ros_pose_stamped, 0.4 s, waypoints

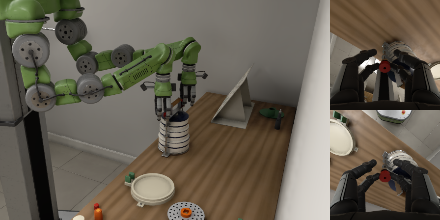R 520 -30 205, 1 0 -100, -20 98 0, 36, tips 18 -26 147, 18 26 147, -18 18 145, -18 -19 146. L 626 140 204, 0 0 -100, 19 -98 0, 37, tips 19 27 146, 18 -26 146, -18 -19 145, -18 18 145. Base. Camera 576 -1199 724, -4 92 -39, 100 5 3
right_pose: {position: {x: 0.5204, y: -0.0296, z: 0.2051}, orientation: {x: -0.101, y: 0.995, z: -0.002, w: 0.004}}
right_gripper: {position: 0.0365}
right_thumb: {thumb_x: 0.0181, thumb_y: -0.0261, thumb_z: 0.1470}
right_index: {index_x: 0.0184, index_y: 0.0264, index_z: 0.1465}
right_middle: {middle_x: -0.0184, middle_y: 0.0179, middle_z: 0.1452}
right_ring: {ring_x: -0.0184, ring_y: -0.0187, ring_z: 0.1457}
left_pose: {position: {x: 0.6259, y: 0.1400, z: 0.2038}, orientation: {x: -0.995, y: -0.096, z: 0.000, w: 0.001}}
left_gripper: {position: 0.0367}
left_thumb: {thumb_x: 0.0187, thumb_y: 0.0265, thumb_z: 0.1464}
left_index: {index_x: 0.0184, index_y: -0.0262, index_z: 0.1464}
left_middle: {middle_x: -0.0184, middle_y: -0.0188, middle_z: 0.1449}
left_ring: {ring_x: -0.0184, ring_y: 0.0185, ring_z: 0.1453}
base: {forward: 0.0000, left: 0.0000, turn_left: 0.000}

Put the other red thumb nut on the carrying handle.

right_pose: {position: {x: 0.5203, y: -0.0296, z: 0.2041}, orientation: {x: -0.105, y: 0.995, z: -0.002, w: 0.002}}
right_gripper: {position: 0.0342}
right_thumb: {thumb_x: 0.0181, thumb_y: -0.0251, thumb_z: 0.1470}
right_index: {index_x: 0.0184, index_y: 0.0254, index_z: 0.1465}
right_middle: {middle_x: -0.0184, middle_y: 0.0190, middle_z: 0.1453}
right_ring: {ring_x: -0.0184, ring_y: -0.0198, ring_z: 0.1457}
left_pose: {position: {x: 0.6270, y: 0.1411, z: 0.2028}, orientation: {x: -0.995, y: -0.100, z: -0.001, w: 0.001}}
left_gripper: {position: 0.0420}
left_thumb: {thumb_x: 0.0187, thumb_y: 0.0297, thumb_z: 0.1464}
left_index: {index_x: 0.0184, index_y: -0.0293, index_z: 0.1464}
left_middle: {middle_x: -0.0184, middle_y: -0.0213, middle_z: 0.1452}
left_ring: {ring_x: -0.0184, ring_y: 0.0221, ring_z: 0.1458}
